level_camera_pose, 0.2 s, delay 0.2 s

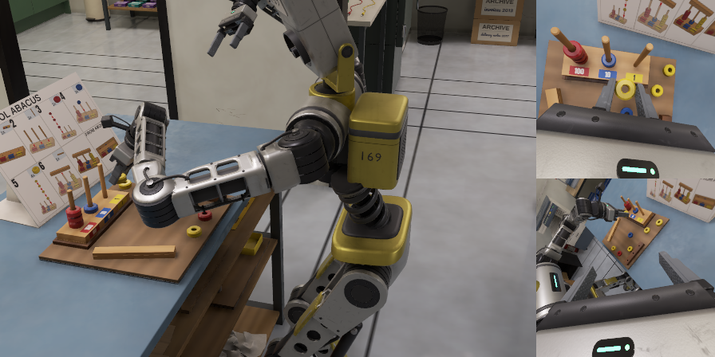R -141 528 1721, -43 58 -69, -59 40 70, 110. L -395 749 1401, -52 83 21, 38 0 92, 34. Base. Camera 885, -1 48 88, 100 3 0
R465632680457558431441540570110 L401687600448583521538500592034 B500500500

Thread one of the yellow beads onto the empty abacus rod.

L388678612447582520536501593025
